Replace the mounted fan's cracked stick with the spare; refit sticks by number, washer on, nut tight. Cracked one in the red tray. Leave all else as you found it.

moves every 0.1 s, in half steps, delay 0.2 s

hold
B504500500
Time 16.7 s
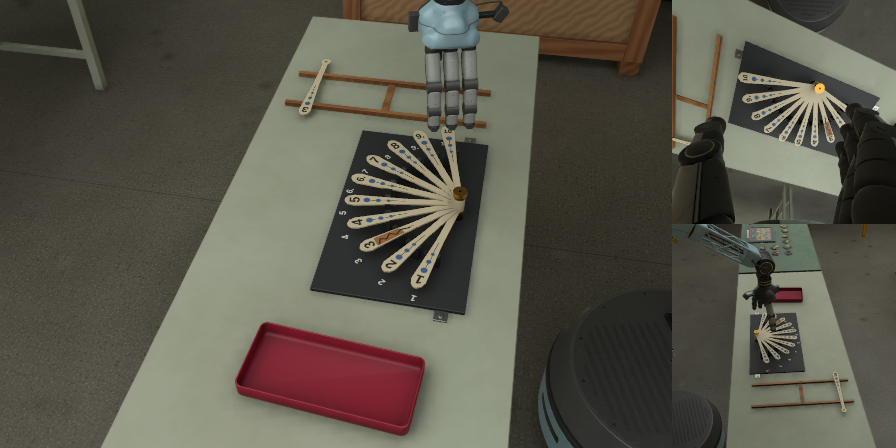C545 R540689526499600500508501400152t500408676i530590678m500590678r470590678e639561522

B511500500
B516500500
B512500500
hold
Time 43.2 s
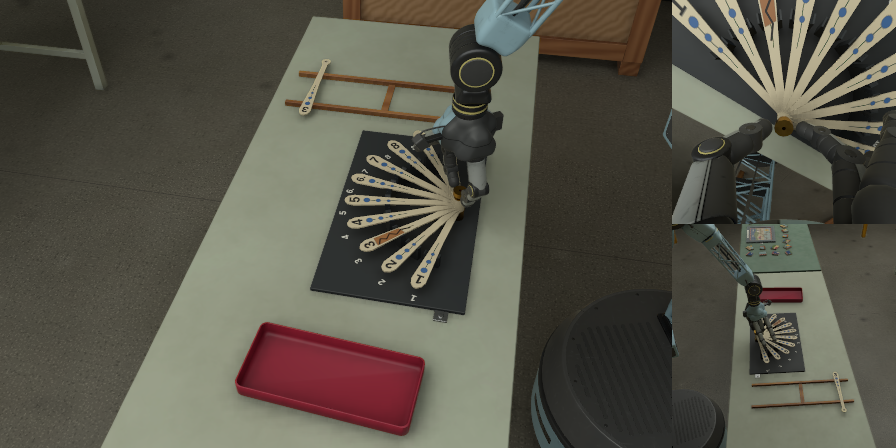C545 R548729504500600500477500597032t500472675i530624657m500527678r470622659e617567498

R500500500500600500500
R500500500500600500500
R500498500502598500500
R500500498502598500500e500506462
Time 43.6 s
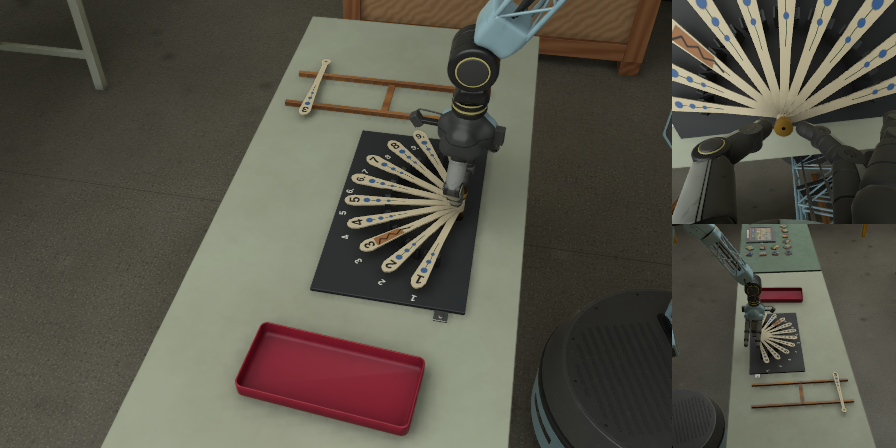C545 R548729504500600500548500588032t500472675i530624657m500527678r470622659e616568489

R500500500502600500500
R500500502502598500500
R500500500502584500500
R500500498500564500500
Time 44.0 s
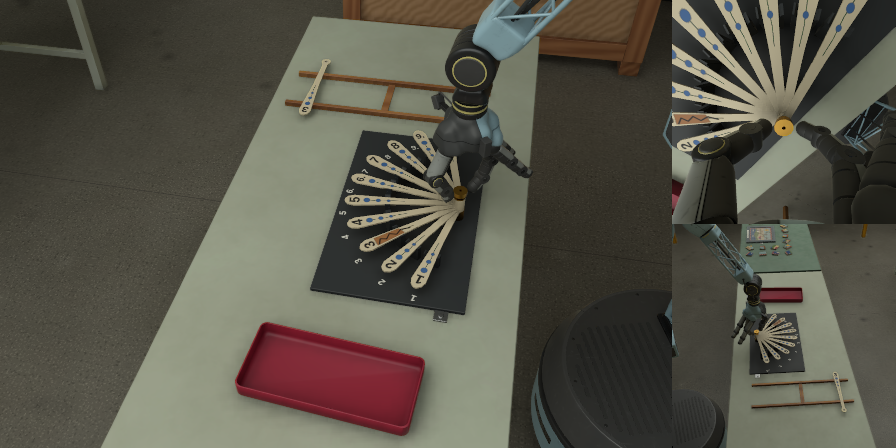C545 R548728504500600500594500533032t500472675i530624657m500527678r470622659e616569481

R500500500500538500500
hold
hold
R502502502m500498500r500502498e499504488
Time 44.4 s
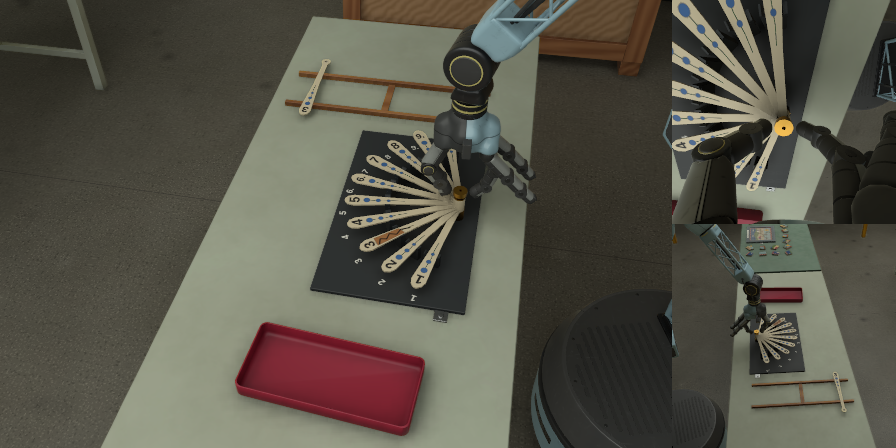C545 R548728503500600500599500485032t500472675i530624657m500527678r470622659e616571475

R502504502t500504501m500495500e497506482
Rm500495500
Rt500504500m500494500r500503497
Rt500501500m500494500
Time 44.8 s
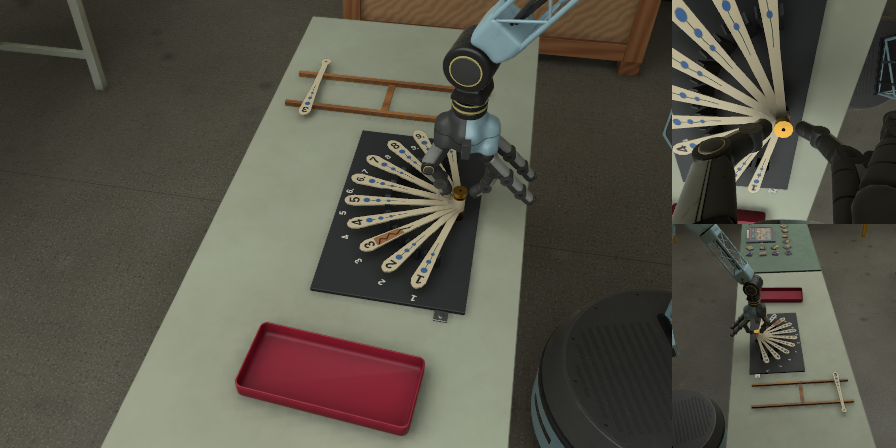C545 R549729504500600500599500484029t500472676i530624657m500525678r470622660e615572472

R500500500500496500500t500504499m500495498
R500500500500478500500t500512496i500495505m500484494r500500499e500500500
R500500500500454500500t500519493i500493506m500475488r500497503
R500500500500426500500t500520492i500493506m500472487r500494505
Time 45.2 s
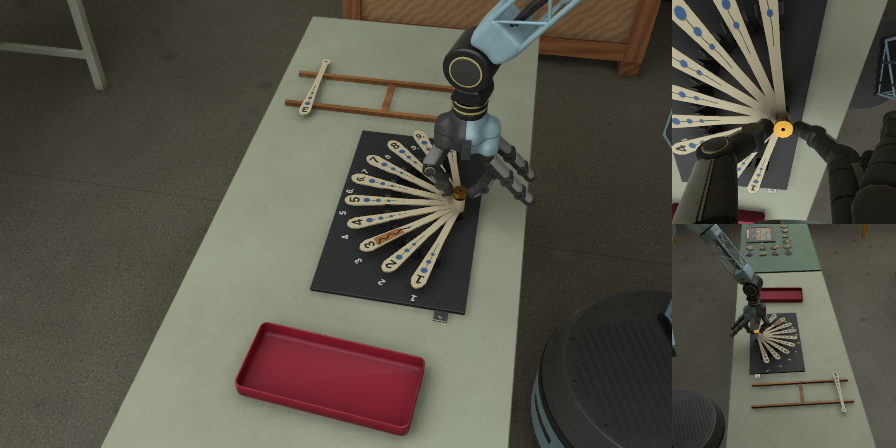C545 R549729504500600500599500485023t500474676i530624657m500521679r470621660e615572472

R500500500500406500500t500520492i500492506r500494505
R500498502498398500500i500492506m500473488r500493505
R500498500498396500500i500492506r500494504
R500500500498396500500i500492505r500496503
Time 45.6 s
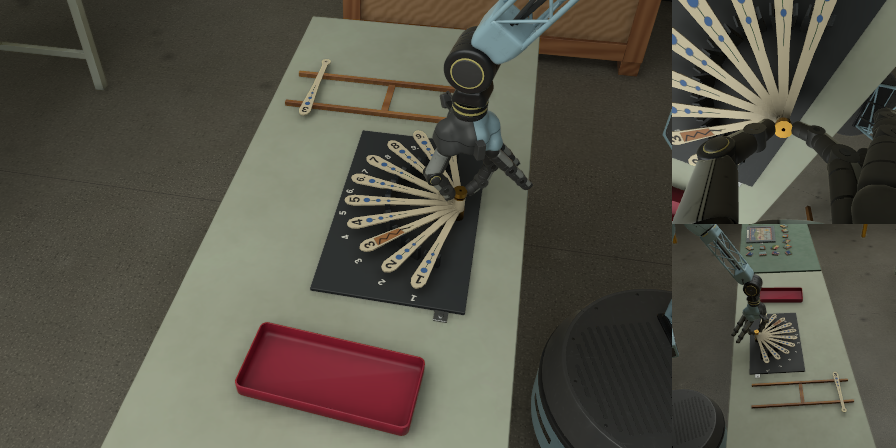C545 R548729504500600501594500534019t500477675i530617664m500519677r470615666e616571477

R500500500500396500500i500492505r500495503
R500500500500398500500
R502498500498400500500i500494503r500498501
R502500500498400500500r500497501
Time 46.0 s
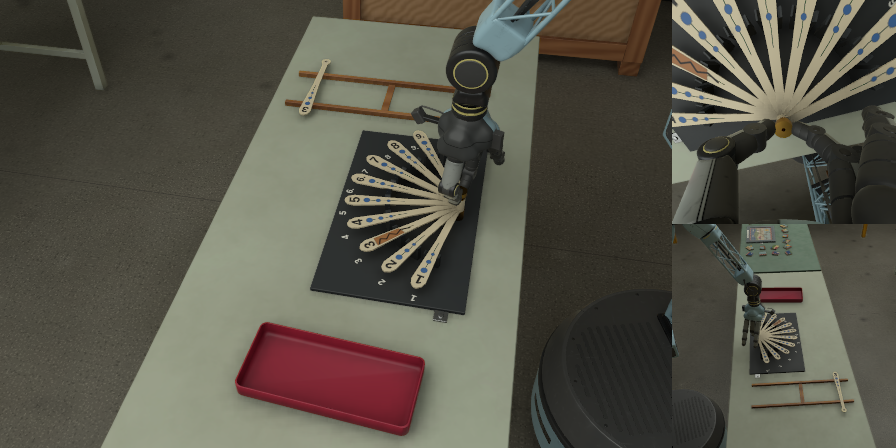C545 R548729504500600501544499590019t500477675i530606671m500519677r470608670e616569486

R500500500498400500500i500496502r500497502
R500500500498400500500i500496502r500496502
R500500500498402498500t500518493i500496502m500472488r500496502
R500500500500402500500
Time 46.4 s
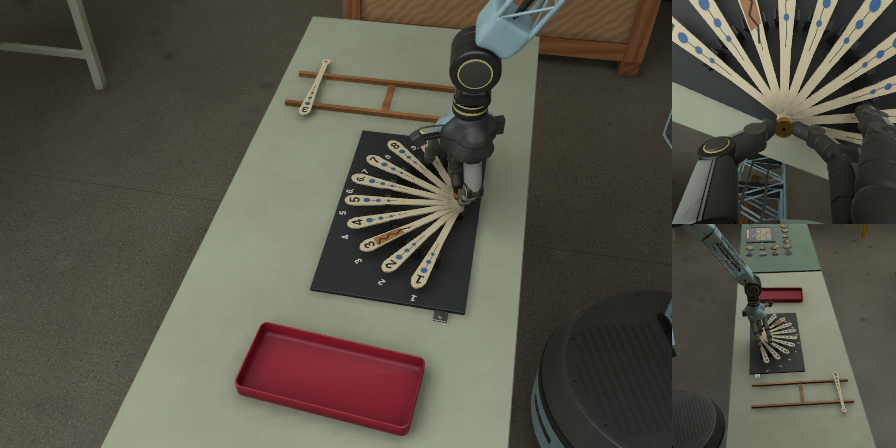C545 R548729504499600500472499596019t500478675i530600674m500520677r470603673e616568494

R500500500498400500500i500498501r500498501
R502500500498400500500i500498501r500497501
R500500500498402500500
R500500500498402500500
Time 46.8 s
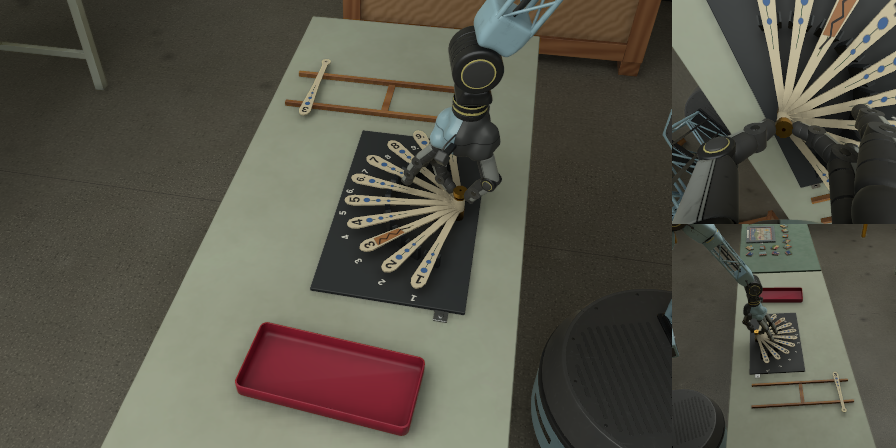C545 R548729504499600500415499553019t500478675i530597676m500520677r470599675e616567502

R500500500498400500500i500499500r500497501
R500500500500400500500
R502500500500400500500
R500500500500398498500
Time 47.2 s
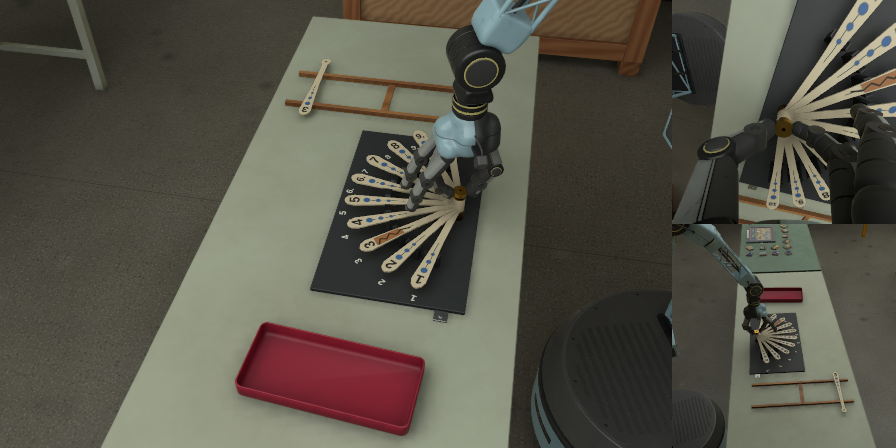C545 R548729504499600500401499483019t500477675i530595677m500519677r470596676e617568510

R500500500498396498500
R500500500498396500500
R502500500498396500500
R502500500500396500500
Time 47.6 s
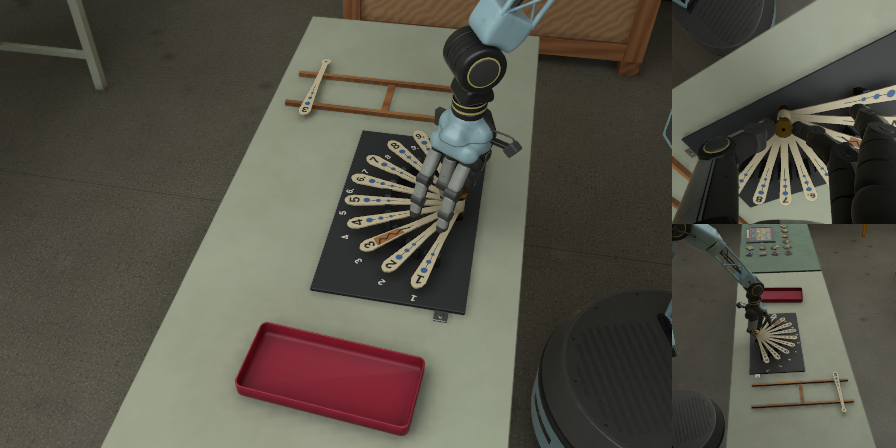C545 R548729504500600500439500420019t500477675i530595676m500519677r470594676e616569518

R500500502500396500500
R500500502498396500500
R500500500498396500500e499516556
R500500500498396502500
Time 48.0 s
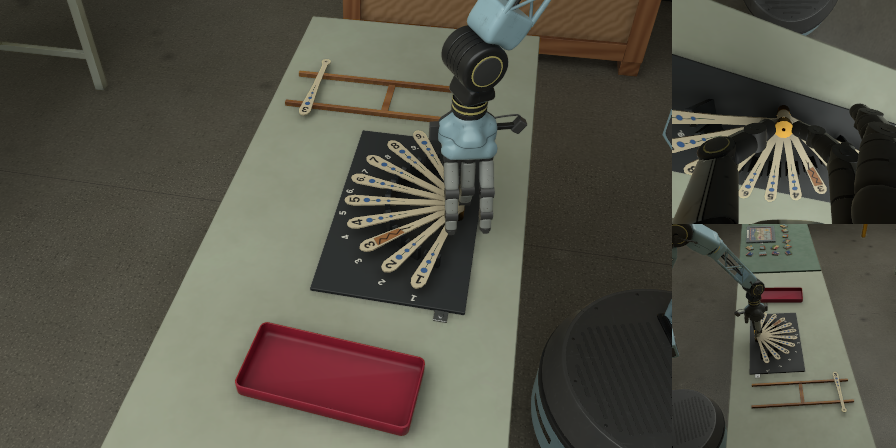C545 R548729504500600500511500401019t500478675i530595676m500520677r470594676e616571527

R500500500500396502500
R500500500500396500500
R500500500500396500500
R500500500498398500500
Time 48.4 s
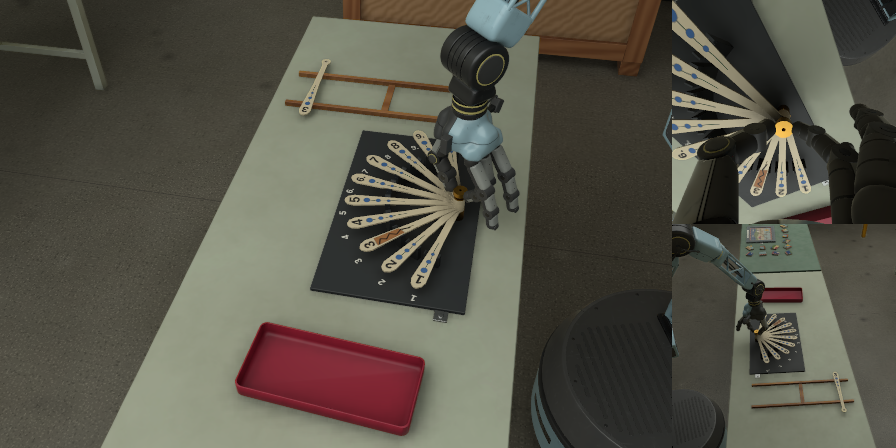C545 R548729504500600500577500436019t500478675i530595676m500520677r470594676e616574538

R500500500498400502500
R500500500498414502500e499534564
R500500500500432502500
R500500500500460500500
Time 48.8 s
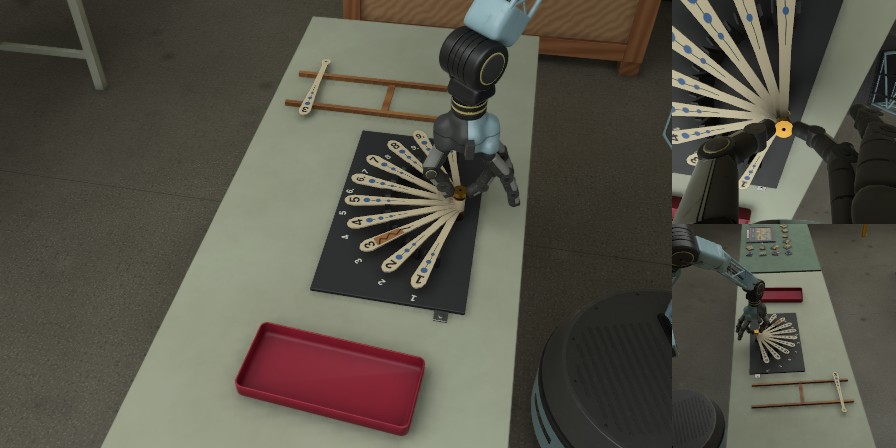C545 R548729504501600500600499506019t500478675i530595676m500520678r470594676e616579550

R500500500500484500500
hold
hold
R500498500t500516494m500475489
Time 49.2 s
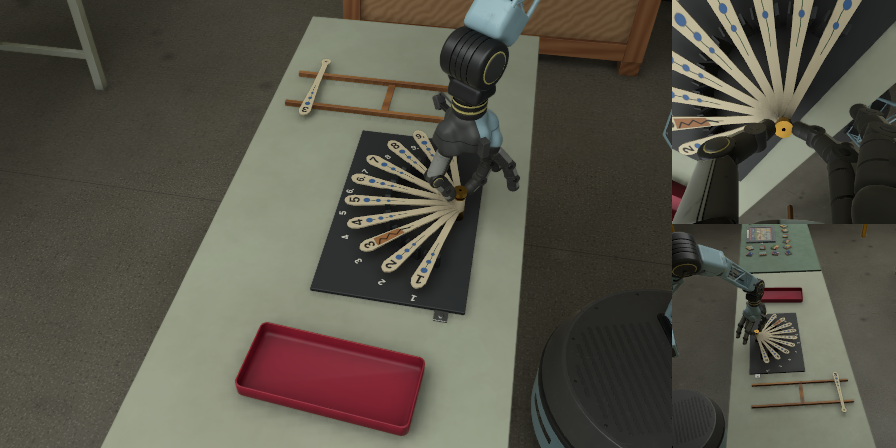C545 R548729504500600500592500539019t500478675i530595676m500520678r470594676e615583557

Rt500507498m500488496
Rt500499500m500499500
R500498500500504500500m500501500
R500498500500522500500
R500500500500546500500t500500499m500500499
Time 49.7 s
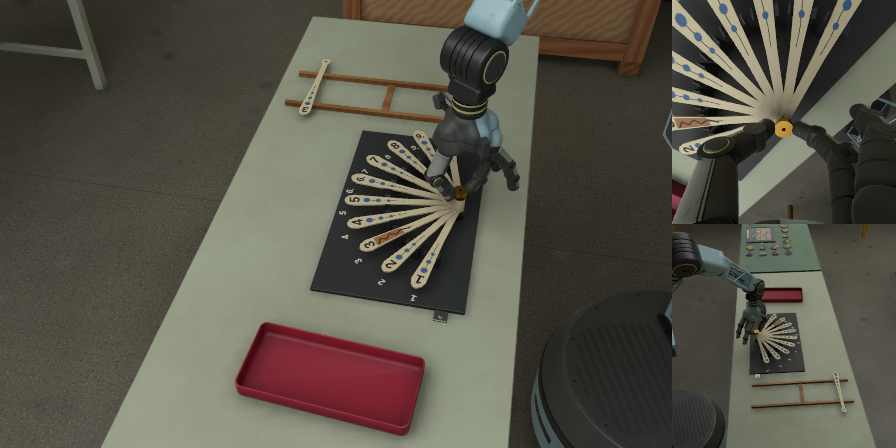C545 R548729504500600500592500538022t500476676i530595676m500521678r470594676e615583557

R502500498500570500500t500499500m500501500
R502500500502590500500t500496500m500503500e502474454
R500498500502600498500m500503500
R500498500500602498500
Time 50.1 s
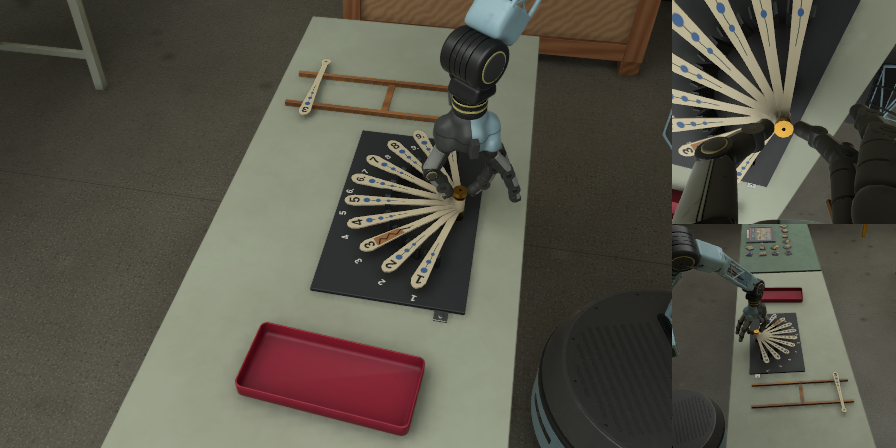C545 R548729504500600500600500501025t500474676i530595676m500523678r470594676e616580552

R500500500500602500500t500499500i500514493r500514493
R500500500502604500500i500517491m500501500r500517491
R500500500502604500500i500520487r500517490
R500500500500604498500i500515490r500516489
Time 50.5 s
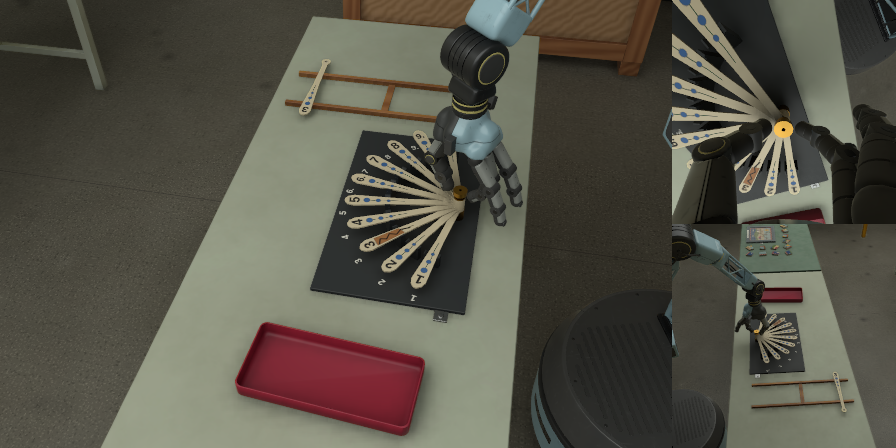C545 R549729504500600500573500432031t500471676i530602673m500526678r470602673e616575541

R500498500500602500500i500512490r500513490
R500498500502602500500i500508494r500509493
R500498498502602498500r500505496
R500500500500604498500
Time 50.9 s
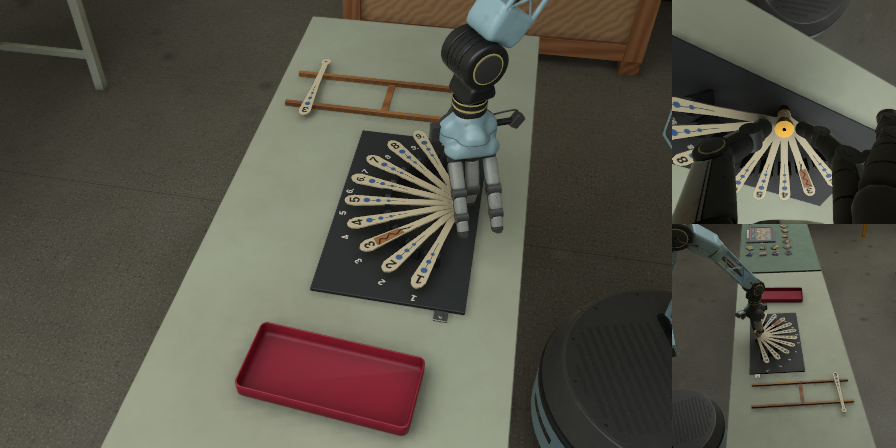C545 R548729504500600499506500400031t500471676i530621660m500526678r470621660e617571530

R500500502500604500500i500501499
R500500500502602500500
R500500498502602500500r500501499
R500500500502604500500
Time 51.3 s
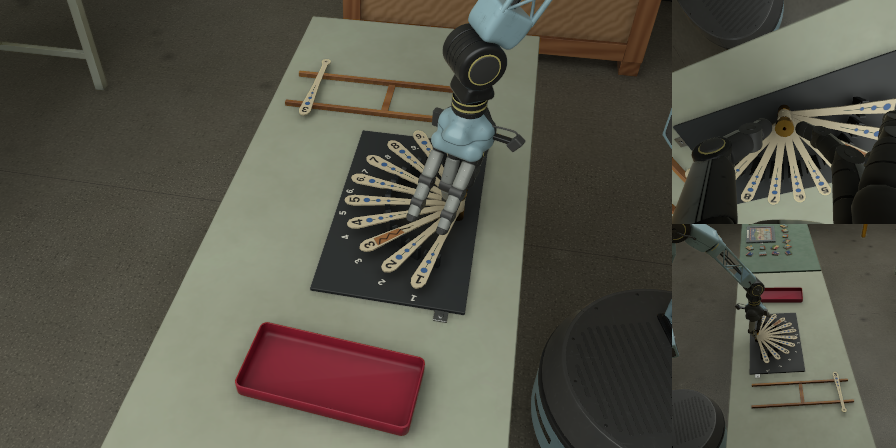C545 R548729504500600499435499424031t500471676i530624657m500526678r470623658e617569520

R502498500500604500500r500502498
R500498500500600500500e501498470
R500500500502598498500
R500500500502598498500
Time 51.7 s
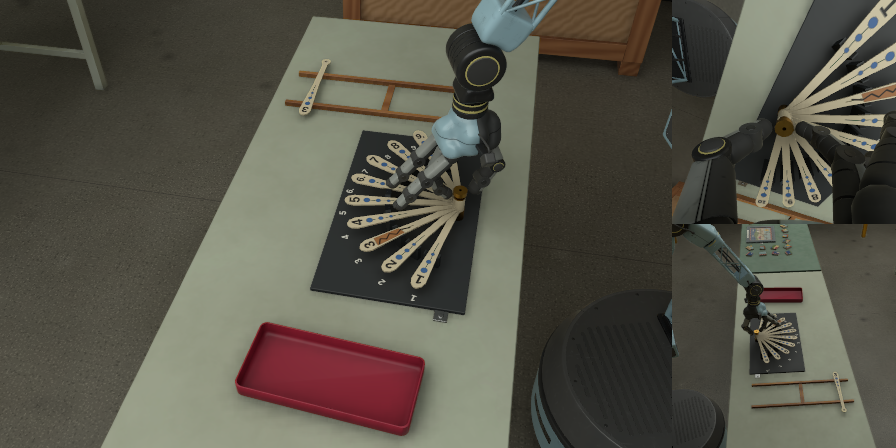C545 R548728504499600499401499490031t500471676i530625657m500526678r470623659e617568511

R500500498502598500500
R500500500502598500500
R500500502502598500500
R500500500500598500500
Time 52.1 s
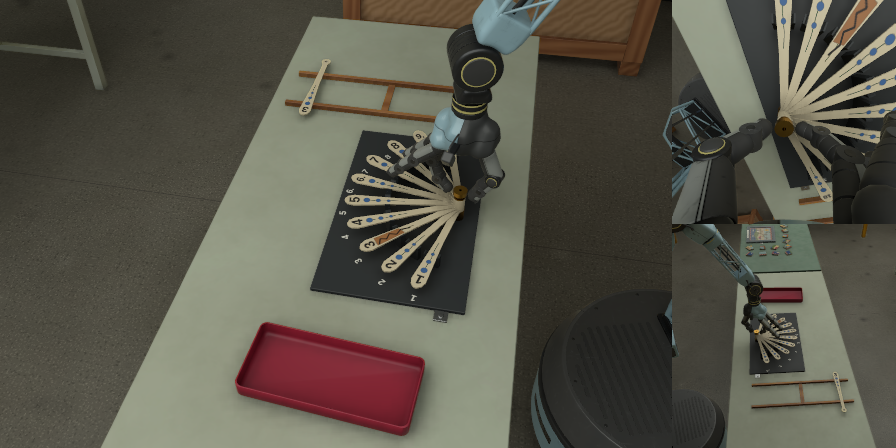C545 R548728504500600500419500558031t500471676i530625657m500526678r470623659e617567504

R502500500500598502500
R502500500502600500500
R500500500502602500500
R498500500502602500500e498504466
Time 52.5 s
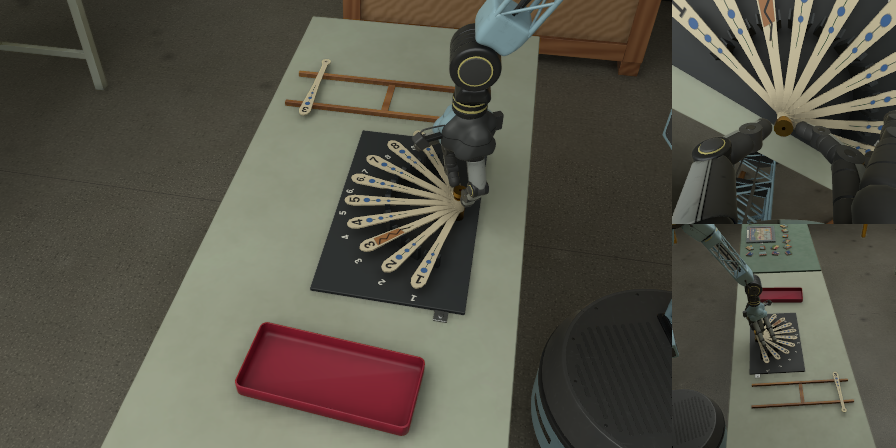C545 R548729504500600500478500597031t500471676i530625657m500526678r470623659e617567496

R500500500502602500500
R500498500502602500500
R500498498502602500500
R500500500502604500500
